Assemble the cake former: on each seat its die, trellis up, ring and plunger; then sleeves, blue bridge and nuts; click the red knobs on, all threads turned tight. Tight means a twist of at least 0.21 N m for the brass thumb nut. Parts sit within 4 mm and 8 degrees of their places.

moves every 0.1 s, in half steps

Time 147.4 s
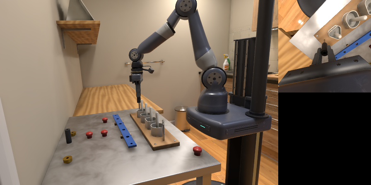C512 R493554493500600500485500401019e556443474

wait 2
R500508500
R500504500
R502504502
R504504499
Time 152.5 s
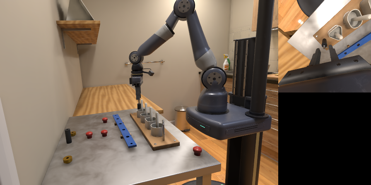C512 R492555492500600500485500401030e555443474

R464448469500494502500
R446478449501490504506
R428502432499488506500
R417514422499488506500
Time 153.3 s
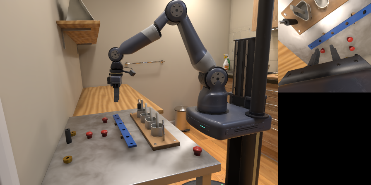C512 R462553465493600501501501400036e538451464

R412522419498486509500
R414520419498486509500
R415518421498488509500
R412520419498488509500
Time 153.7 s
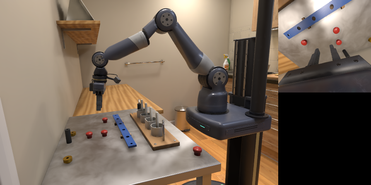C512 R442557447487599499511500401036e525462457

R415520421498486509500
R415520421498486509500
R420518424497488507500
R425518429499488506500
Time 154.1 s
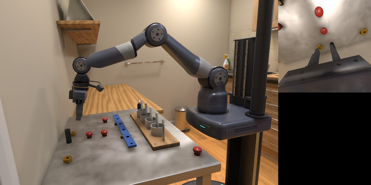C512 R423562430483598496521500402036e512478448

R443512447499490506500
R464508467499494504500
R484502485
R495500497
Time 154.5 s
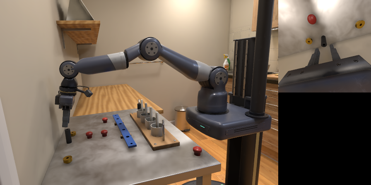C512 R414564422481598495526500403036e506491444

R500498502498500502500
hold
hold
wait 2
R501496504
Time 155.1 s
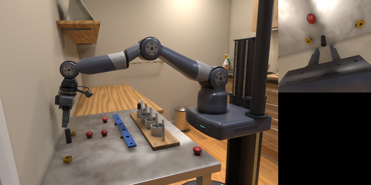C512 R414564422480598495526500403036e507490444

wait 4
R502498502
hold
hold
R502512502
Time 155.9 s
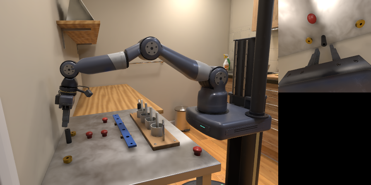C512 R414564422480598495526500403036e507490444

R504526501
R504540501
R502544502
R502534502
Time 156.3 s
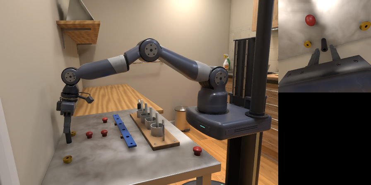C512 R414572422480598495526500403036e506492444

R502522502
R502508502500500500500
hold
hold
R500498502500500500463
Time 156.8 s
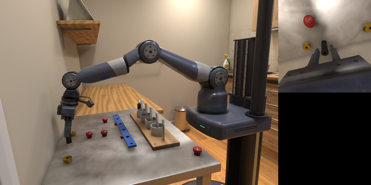C512 R415575422480598495526500403036e505493444

hold
hold
hold
hold
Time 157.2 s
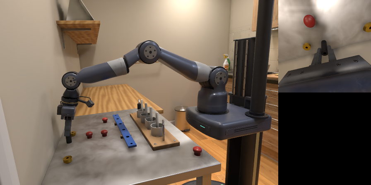C512 R414575422480598495526500403021e505494444

hold
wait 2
R504486501
R510470500
R532456497
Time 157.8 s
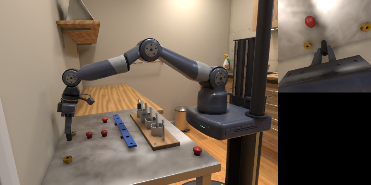C512 R415572422480598495526500403021e506491444

R556452494
R585456487
R607464484
R615470485
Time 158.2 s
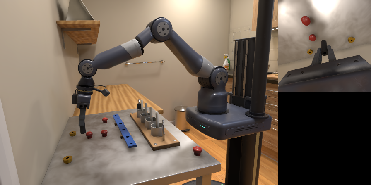C512 R435562419480598495526500403021e518472444

R619472484
R619472484
R619470484
R618472486
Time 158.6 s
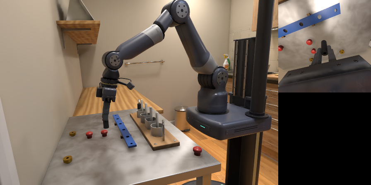C512 R461556414480598495526500403021e536455444

R620472486
R619472484
R617472484
R619472484
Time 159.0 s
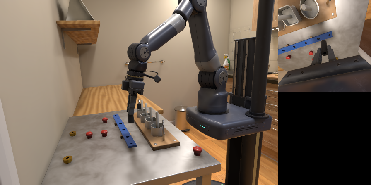C512 R487551410480598495526500403021e555445447

R617472484
R611472484
R603474485
R580482491
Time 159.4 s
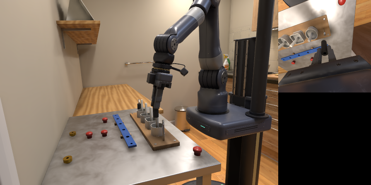C512 R510545407479598495526501403021e572439453

R550488493
R521494495
hold
hold
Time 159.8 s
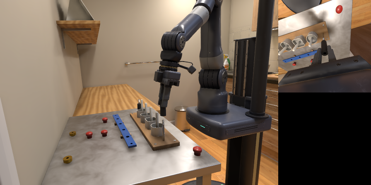C512 R514544406480598495526500403021e576438456

hold
hold
R500498502
hold
hold
hold
hold
hold
hold
R498500502
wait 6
R500510500
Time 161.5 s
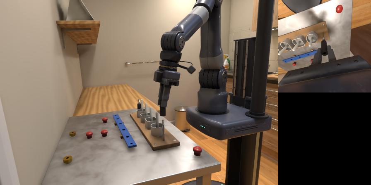C512 R514544406480598495526500403021e576438455

R500518500
R500520502
R500520502
R500516502
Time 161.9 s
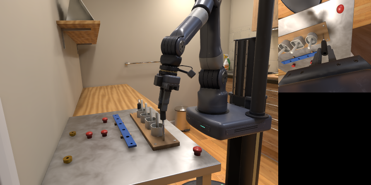C512 R514548406480598495526500403021e574439453

R500512502
hold
hold
R500500502
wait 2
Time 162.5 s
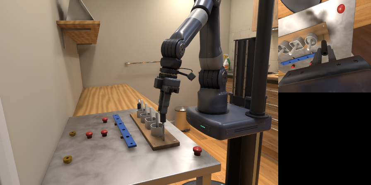C512 R514550406480598495526500403021e573439453

R500504502
R500508502
R500514502
R500518502
